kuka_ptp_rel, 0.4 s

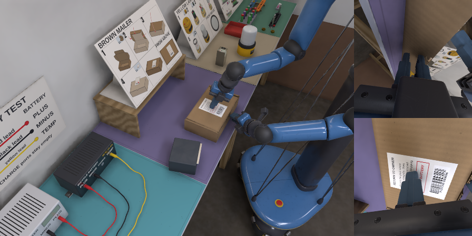R joints -23 4 94 -12 -84 -48, 493 -89 83, 29 -10 -95, -90 30 -31, 0. L joints -13 -9 82 66 -57 20, 398 -34 50, 24 -84 -49, 49 -33 81, 14. Torso joints 786. Base. Camera 747 793 1012, -7 -66 -75, -100 9 1

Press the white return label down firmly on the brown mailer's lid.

R: PTP_REL {A1 -6.02, A2 -3.36, A3 3.79, A4 -1.16, A5 -1.73, A6 6.29}
R: GRIP(1.1)
L: PTP_REL {A1 0.04, A2 -0.06, A3 0.08, A4 0.01, A5 -0.03, A6 -0.03}
L: GRIP(14.3)
SET_base({forward -0.3, left 0.2, turn_left 0.02})
